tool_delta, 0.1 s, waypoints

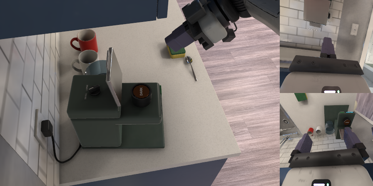R 99 347 651, 0 100 0, 17 0 -98, 94. L 71 417 446, -76 63 -13, 16 0 -99, 0. Camera 1791, -1 80 59, 100 1 0

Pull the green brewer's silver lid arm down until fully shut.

R500500500500500500500 L498478521500488500500
